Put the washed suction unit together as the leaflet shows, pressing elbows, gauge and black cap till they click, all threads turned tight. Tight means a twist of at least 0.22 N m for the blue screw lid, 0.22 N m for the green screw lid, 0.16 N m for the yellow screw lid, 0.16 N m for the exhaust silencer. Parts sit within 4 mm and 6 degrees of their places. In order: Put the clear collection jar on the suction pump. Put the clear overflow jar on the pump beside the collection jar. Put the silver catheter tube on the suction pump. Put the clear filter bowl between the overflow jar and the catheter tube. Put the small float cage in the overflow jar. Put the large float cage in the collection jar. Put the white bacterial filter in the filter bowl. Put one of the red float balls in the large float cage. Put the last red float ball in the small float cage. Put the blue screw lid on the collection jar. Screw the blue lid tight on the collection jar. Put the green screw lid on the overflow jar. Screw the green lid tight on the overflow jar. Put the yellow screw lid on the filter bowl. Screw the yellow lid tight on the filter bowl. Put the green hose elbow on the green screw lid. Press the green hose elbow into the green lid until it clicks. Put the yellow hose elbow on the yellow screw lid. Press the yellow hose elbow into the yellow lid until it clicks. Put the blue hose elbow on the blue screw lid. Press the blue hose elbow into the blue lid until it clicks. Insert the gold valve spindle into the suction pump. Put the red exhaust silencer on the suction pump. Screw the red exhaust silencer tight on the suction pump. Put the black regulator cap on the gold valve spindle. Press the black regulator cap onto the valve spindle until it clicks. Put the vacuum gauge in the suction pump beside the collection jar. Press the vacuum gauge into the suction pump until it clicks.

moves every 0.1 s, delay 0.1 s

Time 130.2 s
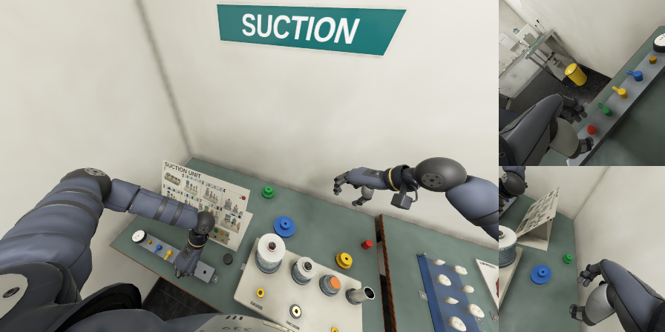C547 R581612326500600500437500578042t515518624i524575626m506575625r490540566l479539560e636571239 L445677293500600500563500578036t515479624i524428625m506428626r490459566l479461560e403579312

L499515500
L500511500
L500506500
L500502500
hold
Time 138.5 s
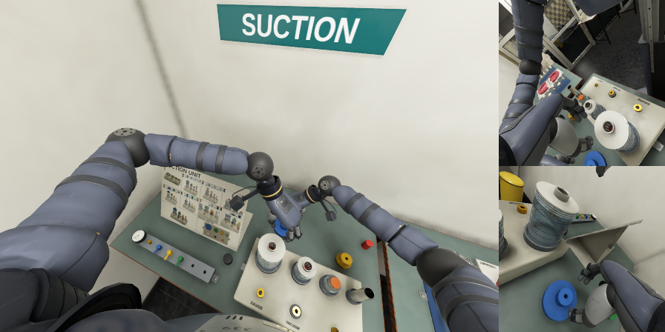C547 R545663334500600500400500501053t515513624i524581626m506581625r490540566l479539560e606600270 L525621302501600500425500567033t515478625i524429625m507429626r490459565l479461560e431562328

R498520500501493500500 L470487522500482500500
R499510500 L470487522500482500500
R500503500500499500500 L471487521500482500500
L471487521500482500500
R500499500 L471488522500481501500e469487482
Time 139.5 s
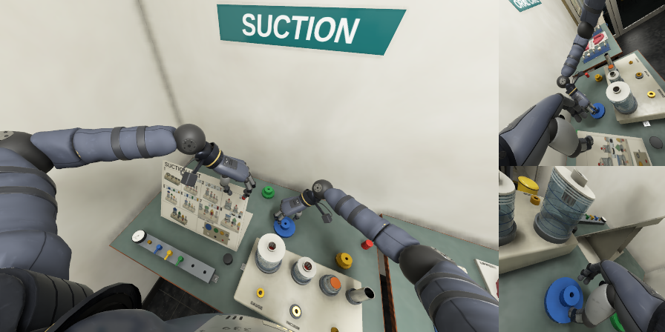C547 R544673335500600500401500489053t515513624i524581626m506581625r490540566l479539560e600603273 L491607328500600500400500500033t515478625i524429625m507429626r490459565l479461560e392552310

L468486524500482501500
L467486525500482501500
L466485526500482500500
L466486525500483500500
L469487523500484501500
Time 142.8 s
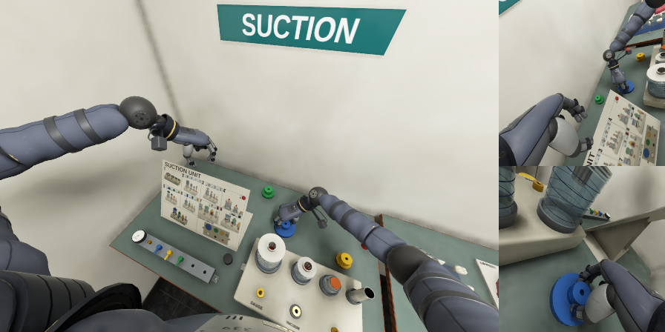C547 R543684334500600500401500489036t515520624i524571625m506571625r490540566l479539559e595606274 L463595349500600500412500452033t515478625i524429625m507429626r490459565l479461560e377548292

R500493500r500500497l501500497
R500485500i499492498r500500497
R500475500500496500500r500500497l500500498
R499466498500491500500t501515497i499491498m500493498r500500497l500500498
R499456497500487500500t501517496m500492498l500500498
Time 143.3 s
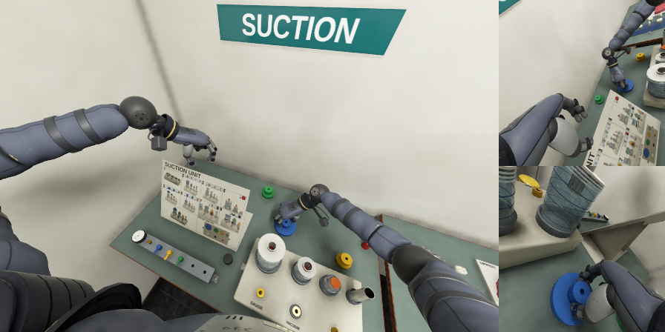C547 R543680334500600500401500488035t515522624i524571625m506572625r490540561l479539555e597604274 L463595349500600500412500452033t515478625i524429625m507429626r490459565l479461560e377548292

R497449495500485500500t502519496i499490498r500501497l500501498
R496446493500483500500t502520495i498489498m500491497l500501498
R494447490499481500500e507478514
R492450487499481499500r499501499l500501499e504478514
R490453484499482499500e502482512
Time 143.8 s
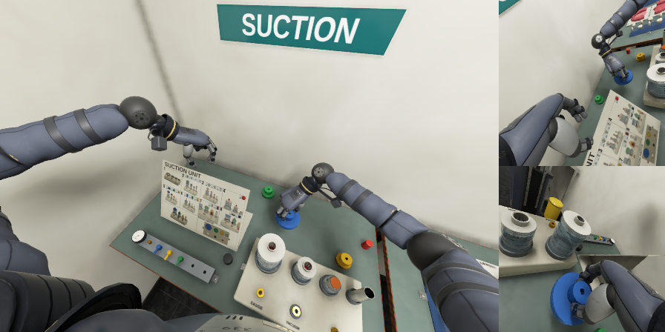C547 R542654332500600501408500462034t515522624i524571625m506571625r490541557l479540552e603595278 L463595349500600500412500452033t515478625i524429625m507429626r490459565l479461560e377548292

R487456480499482500500e500485511
R485459476499481500500r500502499l500501499
R482463470500481500500
R479468466500482500500
R477473463499482500500
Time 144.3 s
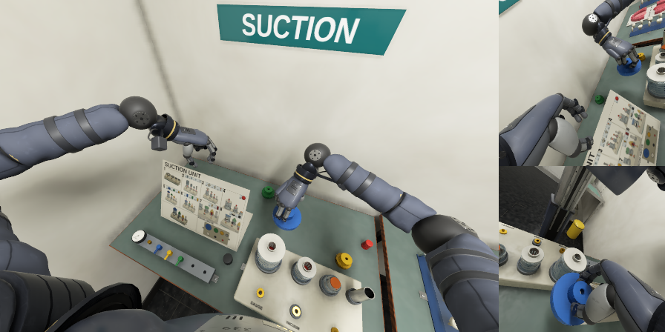C547 R534628319500600501429501430034t515522624i524571626m506571625r490543556l478542551e603587284 L463595349500600500412500452033t515478625i524429625m507429626r490459565l479461560e377548292

R476479462499483500500
R479488465499486500500
R482497470499488500500
R486510477499490500500
R490519485499492501500
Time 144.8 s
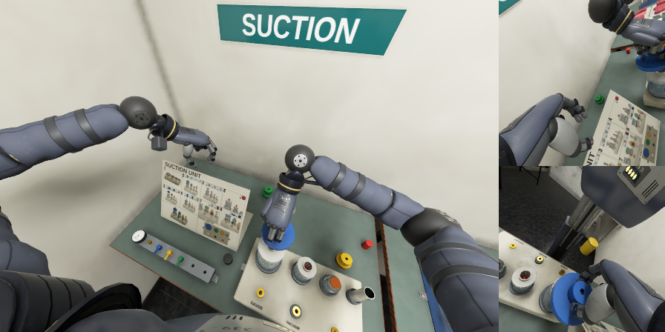C547 R523619301501600500452501412034t515522624i524571626m506571625r490543556l478542551e598587288 L463595349500600500412500452033t515478625i524429625m507429626r490459565l479461560e377548293

R495523492499495501500e496507498
R499520498500497500500e499505498
R501512500t502518496i499490498m500492498
Rt502516497i499491498m500493498
Rt502513497i499492498m500494498
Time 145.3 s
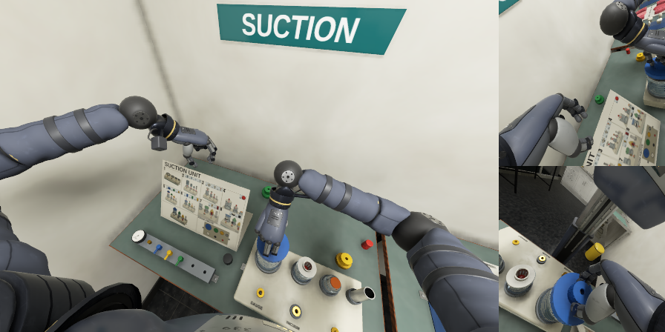C547 R520628297500600500460500408034t515522624i524571626m506571625r490543556l478542551e595591287 L463595349500600500412500452033t515478625i524429625m507429626r490459565l479461560e377548292

hold
hold
Rt501514497e502492503
Re506479508
Re508470512
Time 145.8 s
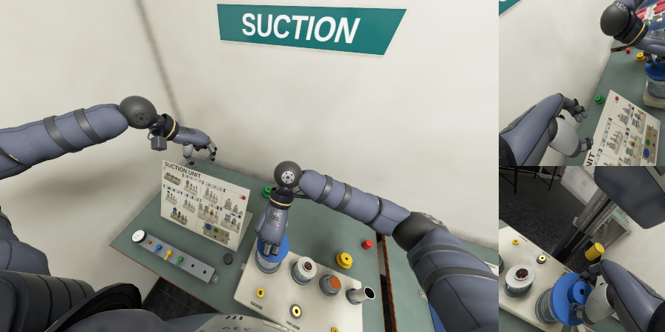C547 R520629296500600500460500408035t516521624i524571625m506571625r490543556l478542551e596590287 L463595349500600500412500452033t515478625i524429625m507429626r490459565l479461560e377548292

Rt501516497e507467513
Rt501518496i499491498m500493498e505467512
R500499500t502520496i499490498m500492498e503466511
Re501466510
Rt502520495e498474508
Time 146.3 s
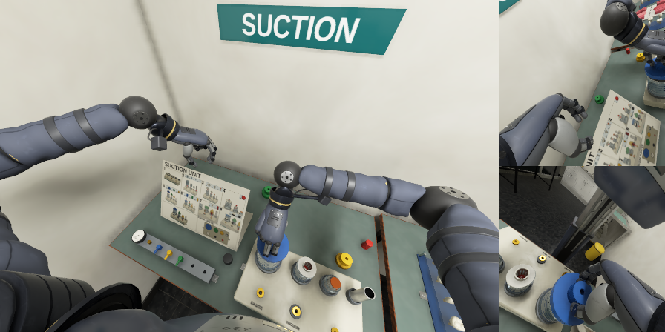C547 R520629297500600500460500408034t515522624i524571625m506571625r490543556l478542551e599572294 L463595349500600500412500452033t515478625i524429625m507429626r490459565l479461560e377548292

Ri498489497m500491497
Rt502518495
Rt501513497i498492498m500494498
hold
hold
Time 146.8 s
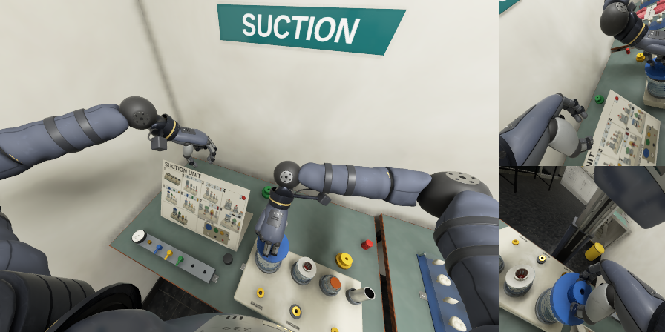C547 R520629297500600500460500408034t516522624i524571625m506571625r490543556l478542551e598566296 L463595349500600500412500452033t515478625i524429625m507429626r490459565l479461560e377548292

R500502500
R500504501
R500505502
R500505501
R500505500
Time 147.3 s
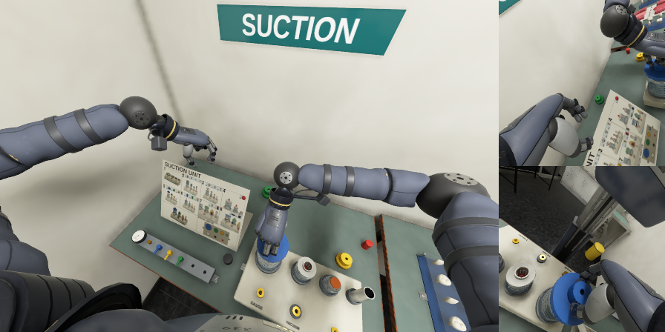C547 R520630297500600500460500408035t516521624i523571625m506571625r490543556l478542551e598567296 L463595349500600500412500452033t515478625i524429625m507429626r490459565l479461560e377548292

R500505499
R500505499t501516496
R500505500t501518496i499491498m500493498
R500505500t502520495i499489498m500492498
R500505500
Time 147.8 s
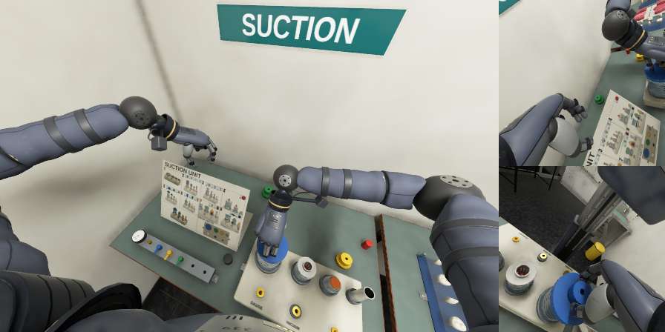C547 R520633297500600500460500408035t515522624i523571625m506571625r490543556l478542551e598569296 L463595349500600500412500452033t515478625i524429625m507429626r490459565l479461560e377548292

R500504500
Rm500491497
hold
hold
hold
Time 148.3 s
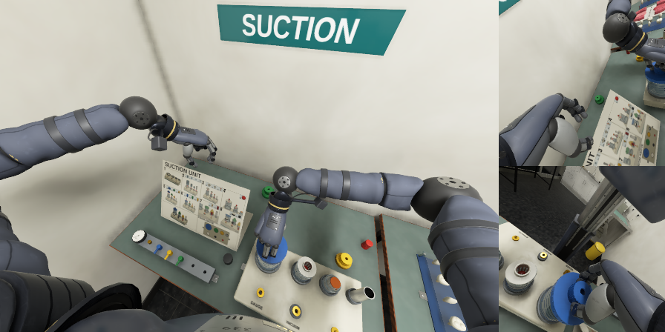C547 R520635297500600500460500408034t516522624i524571626m506571625r490543556l478542551e598569296 L463595349500600500412500452033t515478625i524429625m507429626r490459565l479461560e377548293

hold
R501502501500504500500t502523494i498487497m500489497
R501503501500517500500t502524493i498486496m500489496
R501504500501530500500t502525493
R502504500501541500500
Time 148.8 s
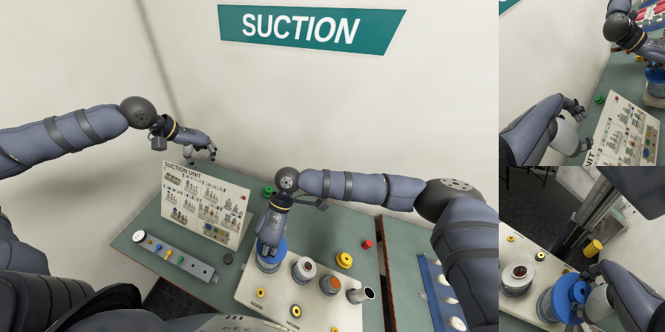C547 R520635297500600500455500411034t515522624i524571625m506571625r490543556l478542551e600570294 L463595349500600500412500452033t515478625i524429625m507429626r490459565l479461560e377548293

R502504501500546500500t503525493
R502505501500548500500i498487497
R502505501500549500500
R502506500500549500500
R502506500500548500500
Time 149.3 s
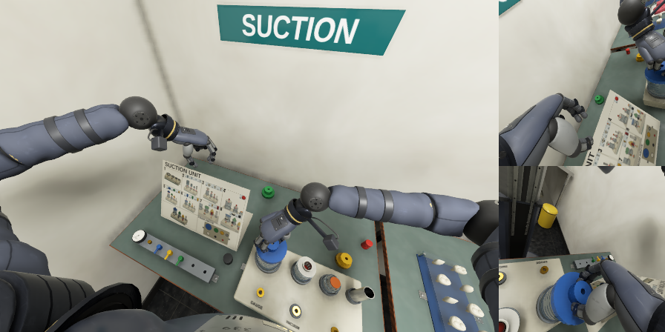C547 R520635297501600500403501477033t515523624i524571625m506571624r490543556l478542551e615570281 L463595349500600500412500452033t515478625i524429625m507429626r490459565l479461560e377548293

R502506499500548500500
R502505499499549500500
R502506499500549500500
R502506500500549500500
R502506500500549500500
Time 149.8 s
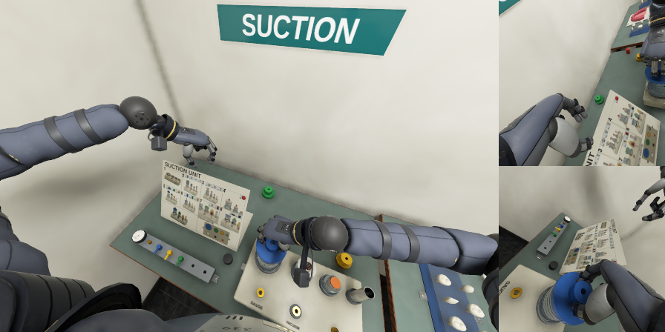C547 R520635297500600500420500560033t514523624i524571625m506572624r490543556l478542551e619583270 L463595349500600500412500452033t515478625i524429625m507429626r490459565l479461560e377548293

R502506500500550500500t505524493i498486497
R501506500500549499500
R501506500499544499500
R501506500499536499500
R501506499500521499500
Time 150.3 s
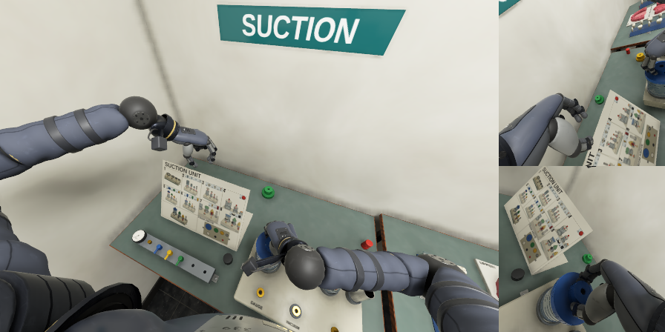C547 R520636297499600500494500600033t516523624i524571625m506571624r490543556l478542551e600606268 L463595349500600500412500452033t515478625i524429625m507429626r490459565l479461560e377548293

R501506499500508499500
hold
hold
R501499500t503519495i498489497m500492498
R501498500t501506499i499496500m500497500
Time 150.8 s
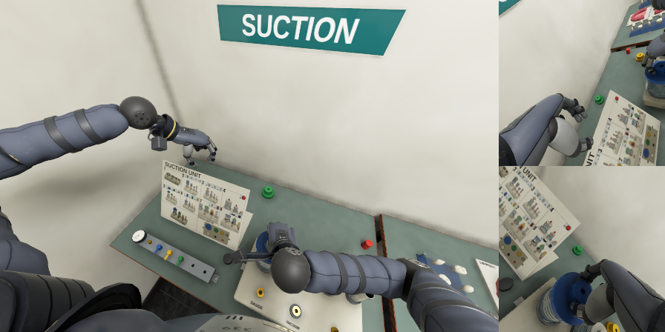C547 R520636297500600501513499599033t516523624i524571625m506571624r490543556l478542551e594611268 L463595349500600500412500452033t515478625i524429625m507429626r490459565l479461560e377548293

Rt499499500i500501500m500501500
R500499500500498500500t499498500i500502500m500502500
R500499499500485500500t499498500i500503500m500503500
R500500500500470500500t500497500i500504500m500504500
R501500500500457500500t500494500i500506500m500507500r500498503l500498504e546464497
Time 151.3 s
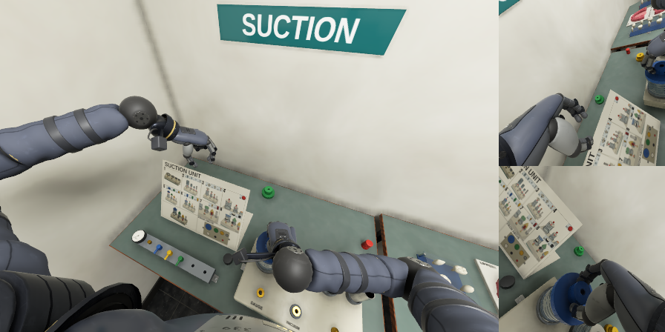C547 R520635297500600500504500600039t516520624i524574625m506574625r490543556l478542551e597609268 L463595349500600500412500452033t515478625i524429625m507429626r490459565l479461560e377548293

R501500500500449500500i500505500m500505500l500499503
R501500499499445501500t499496500r500498507l501498506
R500500499499445501500r500500504l501500503e533450504
R500499500500448501500r500500503l500500503
R500499501500451501500r500500502l500500502
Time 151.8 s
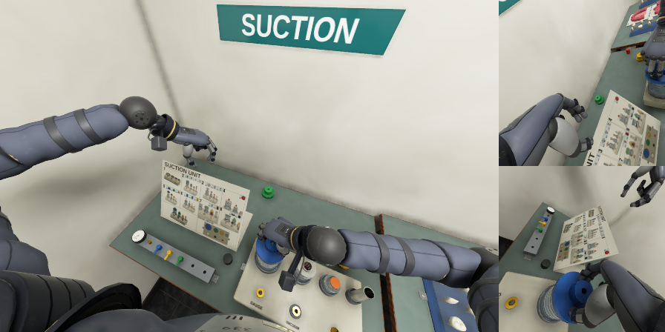C547 R520636296501600500423501564051t515514624i524580625m506580625r490541562l478540556e617587268 L463595349500600500412500452033t515478625i524429625m507429626r490459565l479461560e377548293

R500499502499455501500r500500502e499459525
R500499502500458501500r500500502
R500499502500458501500r500500502l501500501
R499499500499456501500
R499499500500453500500r500499501
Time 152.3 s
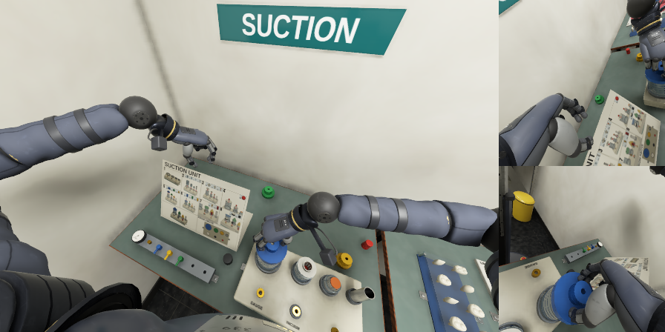C547 R520635297501600501401501486051t515513624i524580625m506580625r490541565l478540558e617569280 L463595349500600500412500452033t515478625i524429625m507429626r490459565l479461560e377548292

R500500500500450500500l500499501
R500500500500447500500
R499500499500445500500e457498530
R499500500500444500500
R500500500500444499500
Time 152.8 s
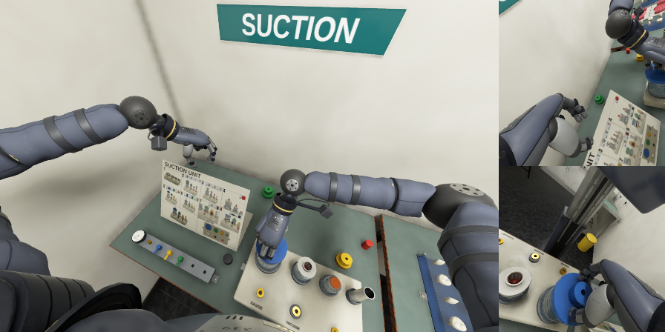C547 R520635296500600500453500412051t515513624i524580625m506580625r490540566l478539560e599570294 L463595349500600500412500452033t515478625i524429625m507429626r490459565l479461560e377548292

R500500500500444499500e455493521
R500500500501449500500e460485518
R500500500501457500500
R501500500501472499500e480492507
R501500500500488499500
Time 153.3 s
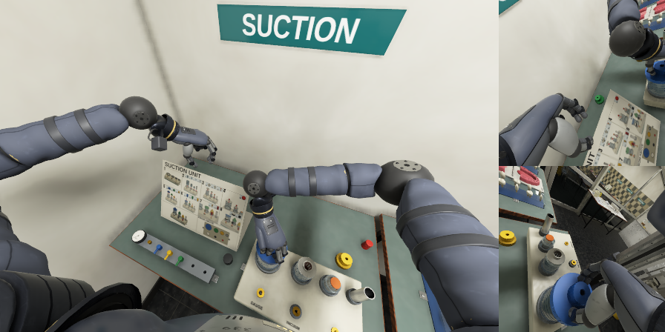C547 R520635297499600500539500408051t515513624i524580625m506580625r490540566l478539560e579566304 L463595349500600500412500452033t515478625i524429625m507429626r490459565l479461560e377548292

hold
hold
Rt500501500i500499500
Rt500505500i500495500m501495500
hold
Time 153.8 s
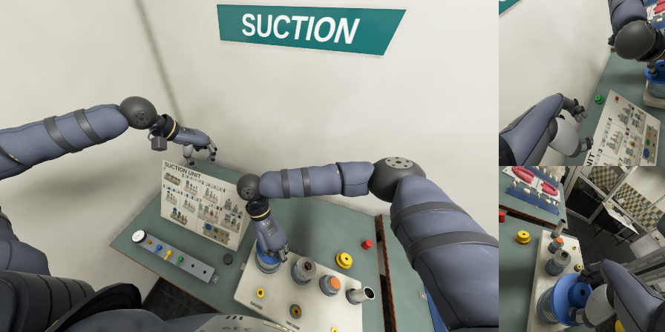C547 R520635297500600500555500416051t515514624i524579625m506580625r490540566l478539560e576565305 L463595349500600500412500452033t515478625i524429625m507429626r490459565l479461560e377548292

Rt500505500i500495500
Rt500504500i500494500m500495500
Rt500504500i500494500
Rt500499500i500494500m500495500
R500501499i499499500m500495500
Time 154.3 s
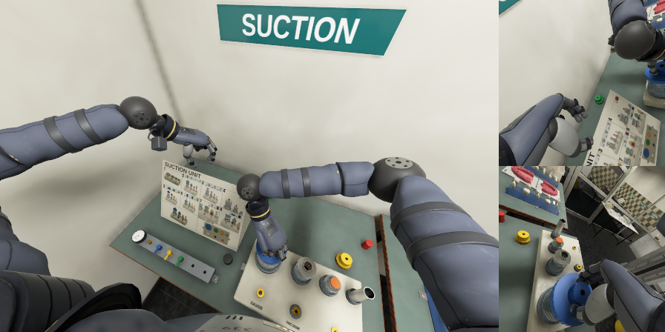C547 R520635297500600500555500416038t515519624i524571626m507572625r490540566l478539560e576565305 L463595349500600500412500452033t515478625i524429625m507429626r490459565l479461560e377548292

R500503500t501507499i499496499m500498499
R500505500t501519497i499493498m499495498r500500497l501501498
R500506500t502528493i499488497m499491497
R500506500i499488497r500500497l501500497
Rt502527493i498487497m500490497r500500497l500500498
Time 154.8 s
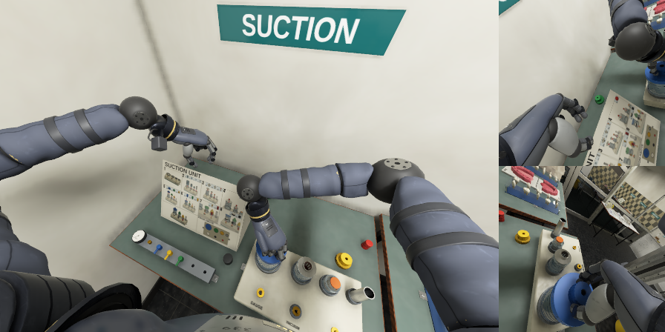C547 R520636297500600500554500416034t515520624i524570625m506570624r490540563l479540557e576566305 L463595349500600500412500452033t515478625i524429625m507429626r490459565l479461560e377548293

Rt502526493r500500497l500500498
Rr500500497l500500498
R501505500500509501500r500500497l501501498
R501505499500522501500
R500505499500535500500r500501497l500501498
R500505500500543500500
